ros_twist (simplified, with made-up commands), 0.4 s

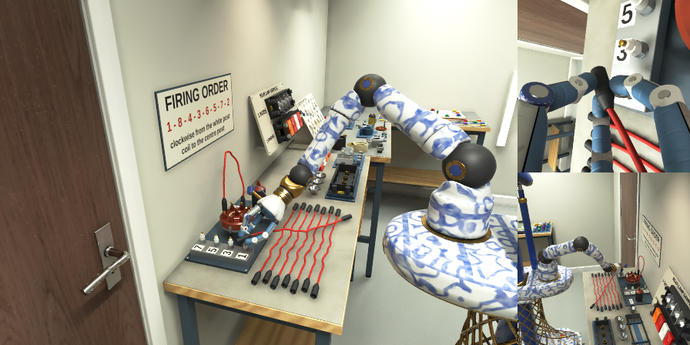R 609 107 81, 49 68 -54, -32 -44 -84, 14, tips 0 -16 147, 11 8 147, -15 5 149. Base. Camera 271 894 623, 32 -87 -37, -94 -34 -3

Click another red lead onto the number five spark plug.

twist: {linear: {x: 0.001, y: -0.002, z: -0.007}, angular: {x: 0.12, y: -0.09, z: -0.01}}
gripper: {position: 0.011}
thumb: {thumb_x: 0.000, thumb_y: 0.000, thumb_z: 0.000}
index: {index_x: 0.038, index_y: 0.011, index_z: 0.013}
middle: {middle_x: 0.000, middle_y: 0.000, middle_z: 0.000}
cmd_vel: {linear: {x: 0.000, y: 0.000}, angular: {z: 0.000}}
